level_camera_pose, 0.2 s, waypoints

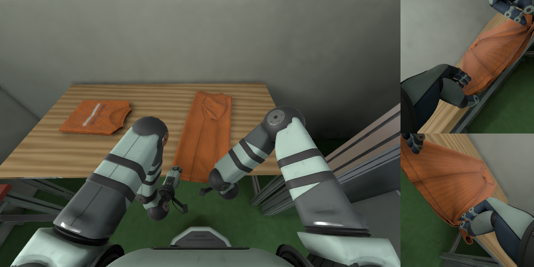R 77 662 257, 0 100 3, 0 -3 100, 0, tips 12 30 104, 18 39 105, 3 41 106, -11 39 102. L -100 666 262, 8 91 41, -15 42 -90, 38, tips 13 -14 104, 17 -65 105, 3 -64 105, -10 -64 102. Base. Head 0 52. Camera 688, 0 79 61, 100 0 0
R519665314500600503500497600000t500500500i500500500m500500500r500500500 L475666315508591541485542410038t500500500i500500500m500500500r500500500 B500500500 E500500

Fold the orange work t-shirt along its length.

Rt506538478i496477486m501487492r500501500 L475669315509587548486549414039m500499500 B499500500 E501500
